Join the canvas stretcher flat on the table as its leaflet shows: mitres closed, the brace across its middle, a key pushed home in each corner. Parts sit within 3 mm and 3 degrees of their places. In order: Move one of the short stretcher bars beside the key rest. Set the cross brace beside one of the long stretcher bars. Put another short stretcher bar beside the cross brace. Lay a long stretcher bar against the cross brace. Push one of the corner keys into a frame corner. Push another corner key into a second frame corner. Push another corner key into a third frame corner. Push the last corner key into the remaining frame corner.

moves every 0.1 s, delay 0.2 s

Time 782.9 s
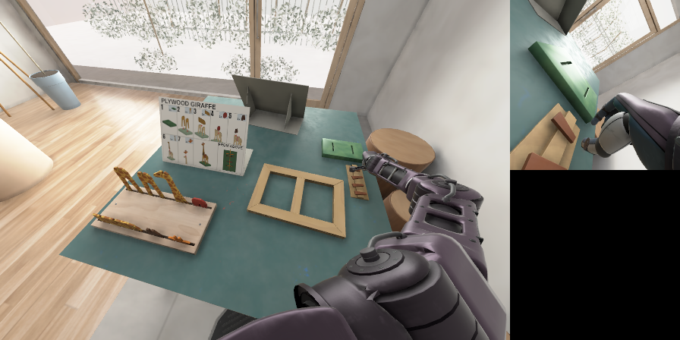C548 R622643382533592521522471593013t512521605i513558605m505536562r492534555l482533550e592578293 E476548

R496499495484505505500
R495499496487503504500
R496499497
R498499498497500501500
hold
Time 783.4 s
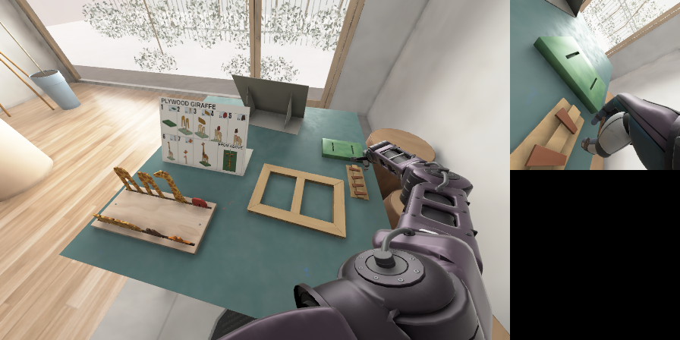C548 R621643379526596495530497595013t512521605i513558605m505536562r492534555l482533550e588576298 E476548

hold
hold
R490501502501501500500
R481502505501502500500
R475503507500503499500
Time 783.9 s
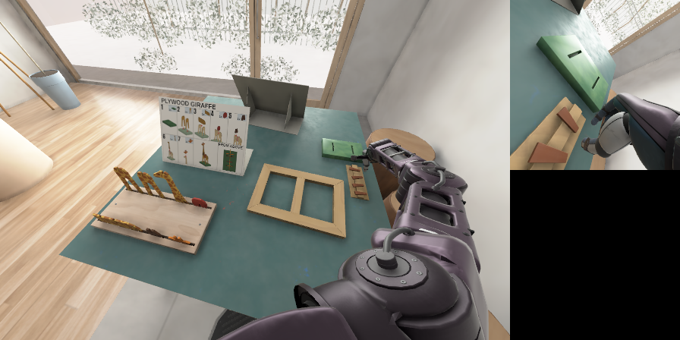C548 R621643379525597492530500595013t512521605i513558605m505536562r492534555l482533550e587576299 E476548

R475504507500503499500
R479506506500502500500
R484508504
R491510502500501500500
R496510500
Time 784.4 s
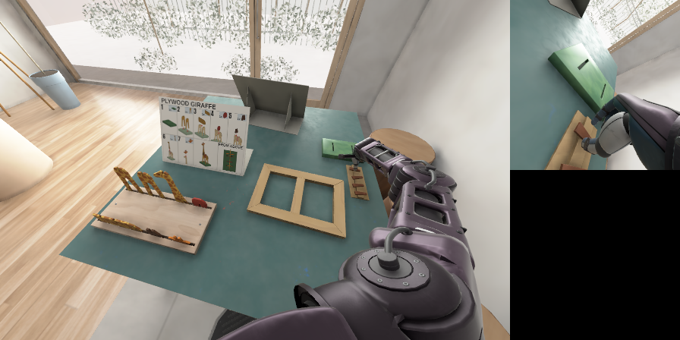C548 R611645382525596492533499594013t512521605i513558605m505536562r492534555l482533550e585578301 E476548

R498506499
hold
hold
Rt500506500i500496500
hold
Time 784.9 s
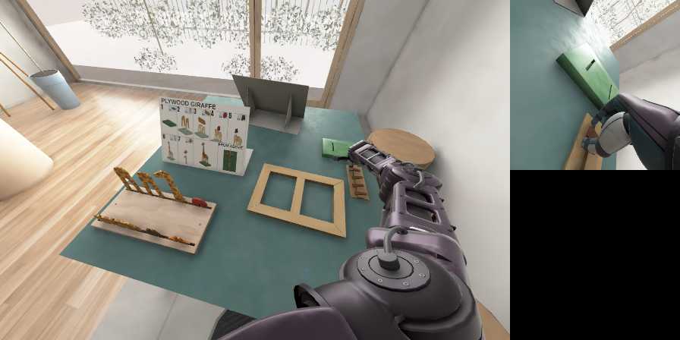C548 R609649383525597492534499594013t512521605i513558605m505536562r492534555l482533550e582580303 E476548

Ri500496500
Rt500505500i500495500
Rt500501500i500499500
Rt500504499i500497499m500500499r500500499l501500499
R500498499m500500498r500500498l501500498
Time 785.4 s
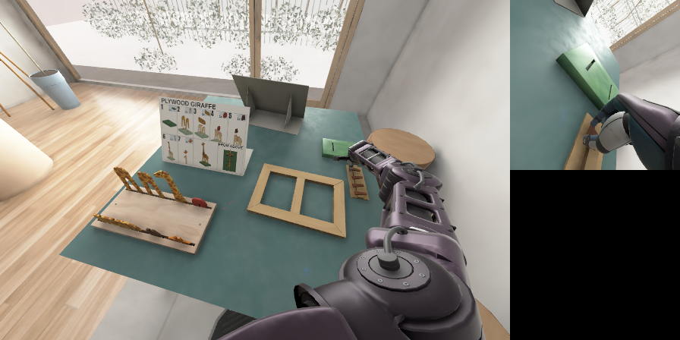C548 R609649383525597492534499594006t512526605i513554606m505536562r492534555l482533550e582580303 E476548

R500490499t501506499i501494499m500500497
R499480499r500500498l500500498
R499474498m500500498r500501498
R499475498
R499484499
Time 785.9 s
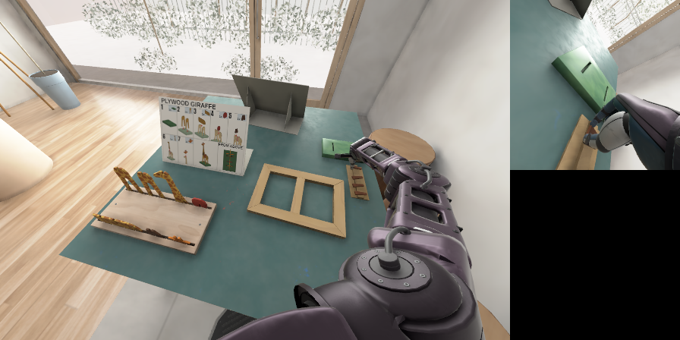C548 R609644383525596492534499594006t513527605i513554606m505537560r492534553l482533548e584578302 E476548

hold
hold
R499499499
hold
hold
R491499491501493503500
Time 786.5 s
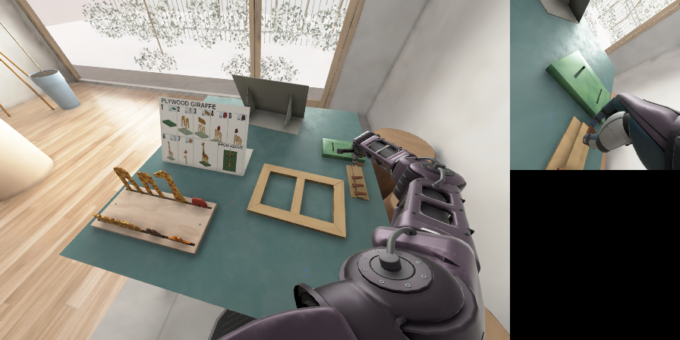C548 R609639383525597492534499594006t513527605i513554606m505537559r492535552l482533547e587575301 E476548

R483499483502486505500
R478499478502482507500
R477499477501482507500
R476500478501481508500
R476500478500481508500
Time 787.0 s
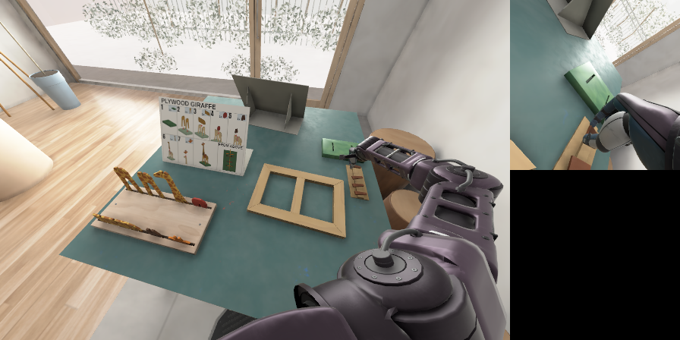C548 R603639378519598498517499599006t513527605i513554606m505537559r492535552l482533547e593570295 E476548

R477500478499482508500
R477500478499482508500
R476500478499481508500
R476500478499481507500
R477500479498482507500
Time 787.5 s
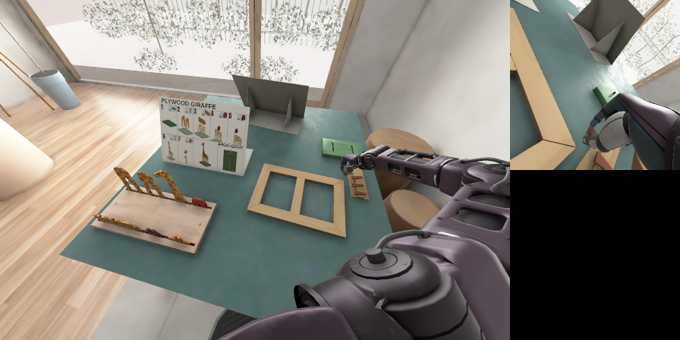C548 R592639367507600502486499599006t513527605i513554606m505537559r492535552l482533547e599561288 E476548

R476500479497482507500
R476500479497482507500
R476500480497481507500
R476499481496481507500
R477500482496482507500
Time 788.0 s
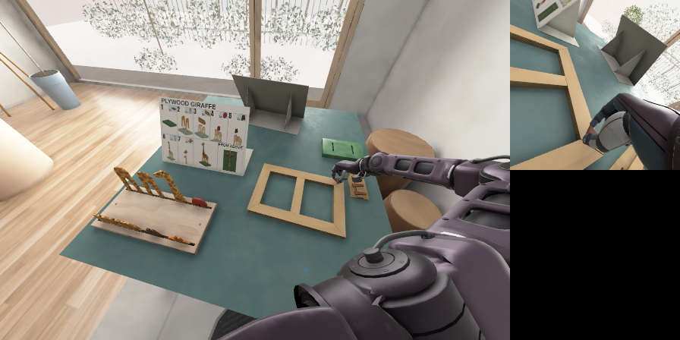C548 R580639357495600498457500590006t513527605i513554606m505537559r492535552l482533547e601557285 E476548

R483505485496484506500
R489509490497486505500
R496512496498491503500
R500513500
R502510501
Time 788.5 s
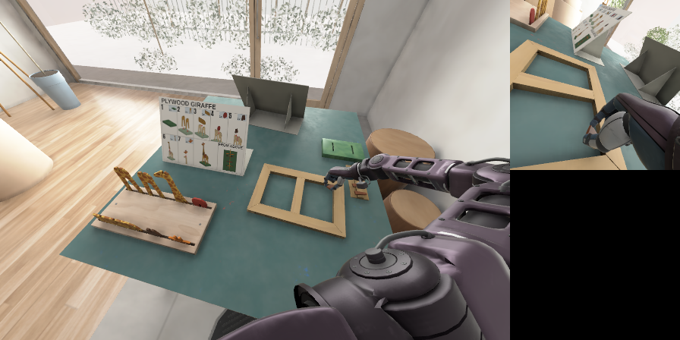C548 R572642350487599490434499575006t513527605i513554606m505537559r492535552l482533547e601558286 E476548

R501504500
hold
hold
hold
hold
hold
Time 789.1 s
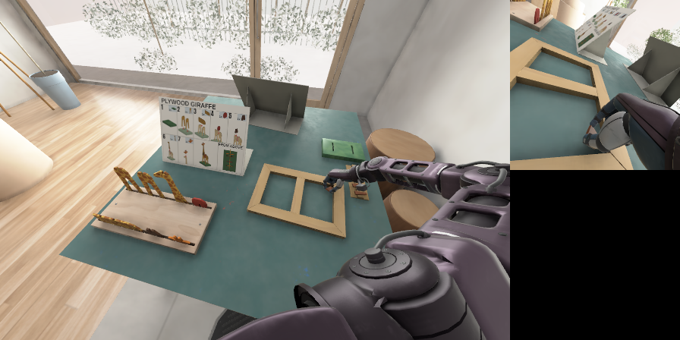C548 R573645350487599489433499574006t513527605i513554606m505537559r492535552l482533547e600562287 E476548

hold
R499499501
hold
R499500500
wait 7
Re500502500
hold
hold
